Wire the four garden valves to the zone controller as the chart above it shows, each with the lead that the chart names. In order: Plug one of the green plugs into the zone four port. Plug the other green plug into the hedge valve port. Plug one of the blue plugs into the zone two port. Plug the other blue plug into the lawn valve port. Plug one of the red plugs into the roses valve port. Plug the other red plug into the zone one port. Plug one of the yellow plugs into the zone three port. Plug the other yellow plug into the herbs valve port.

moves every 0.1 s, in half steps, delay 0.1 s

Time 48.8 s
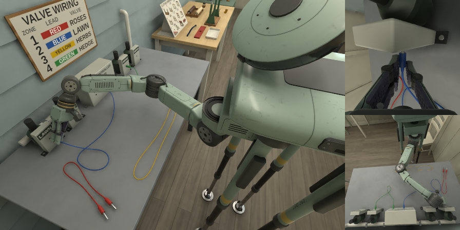C547 R380665367469578446526562574013e483636426

R478500513
R477500514e493490493
R478500515
hold
hold
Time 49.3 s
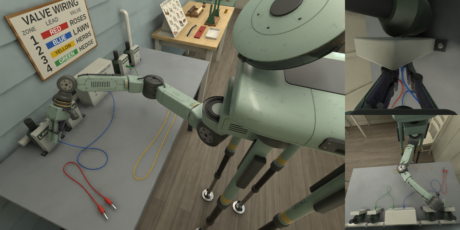C547 R376665368471578445526562574013e480635423

R493500505
R501500499
R504500498
hold
R503500500
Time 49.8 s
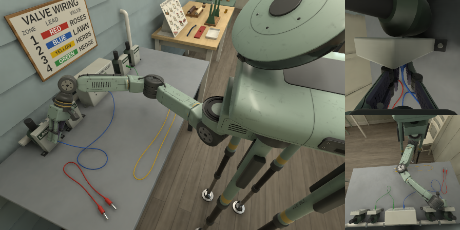C547 R376665368469578446527562574013e481635424

hold
R503500500500500500515
hold
R500498500
hold
R503498500
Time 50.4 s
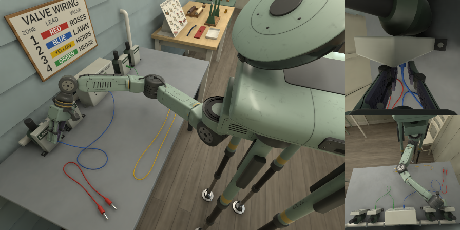C547 R377665368468578446527562574024e481635424

R514492502
R528482501501500501500
R552470490515496508500
R569464476531488519500e545450537
R567470466549476530500e540432527
